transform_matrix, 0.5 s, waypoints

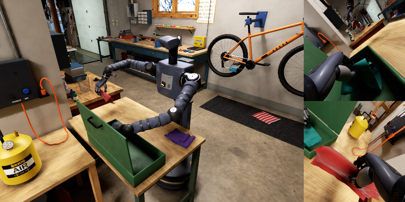R 493 -416 248, 2 0 -100, 99 10 2, 29, tips 16 25 124, 21 70 125, 4 69 125, -13 67 122, -27 66 109. L 606 -43 100, 0 -48 -88, -1 88 -48, 0, tips 17 -43 123, 21 -57 126, 4 -54 125, -13 -49 121, -28 -50 110. Base. Camera 1137 960 926, -59 -66 -46, -74 67 -2
right matrix: -0.102 0.995 0.018 0.493 0.995 0.102 0.002 -0.416 0.001 0.018 -1.000 0.248; gripper: 0.029; thumb: 0.016 0.025 0.124; index: 0.021 0.070 0.125; middle: 0.004 0.069 0.125; ring: -0.013 0.067 0.122; little: -0.027 0.066 0.109
left matrix: -1.000 -0.007 0.003 0.606 -0.007 0.880 -0.475 -0.043 0.001 -0.475 -0.880 0.100; gripper: 0.000; thumb: 0.017 -0.043 0.123; index: 0.021 -0.057 0.126; middle: 0.004 -0.054 0.125; ring: -0.013 -0.049 0.121; little: -0.028 -0.050 0.110
base: 0.000 0.000 0.000

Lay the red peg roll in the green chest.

right matrix: -0.102 0.995 0.018 0.493 0.995 0.102 0.002 -0.417 0.001 0.018 -1.000 0.248; gripper: 0.014; thumb: 0.017 0.043 0.119; index: 0.021 0.059 0.123; middle: 0.004 0.065 0.123; ring: -0.013 0.065 0.122
left matrix: -1.000 -0.003 0.007 0.606 -0.006 0.874 -0.485 -0.036 -0.005 -0.486 -0.874 0.091; thumb: 0.019 -0.064 0.112; index: 0.020 -0.040 0.119; middle: 0.005 -0.045 0.121
